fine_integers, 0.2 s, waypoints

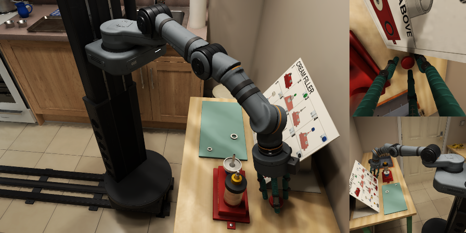R 801 -50 889, 31 0 -95, 47 87 15, 54. Base. Camera 863 -567 1615, -51 55 -66, 75 66 -2
80070,-4975,88856,7299,27360,1126,5384,0,0,0

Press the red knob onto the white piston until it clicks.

80050,-4967,88931,7293,27391,1039,3786,-10,-21,1
